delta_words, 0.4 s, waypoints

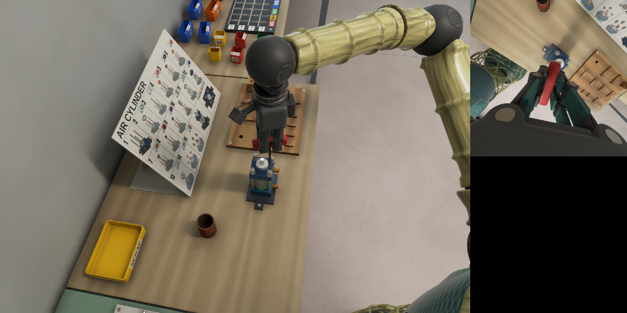R 35 650 482, 1 100 0, -13 0 99, 17. Base. Camera 921, -5 83 56, 100 7 0

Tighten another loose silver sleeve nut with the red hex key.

R down 9 away 1 ccw 2 close 17 B500500500
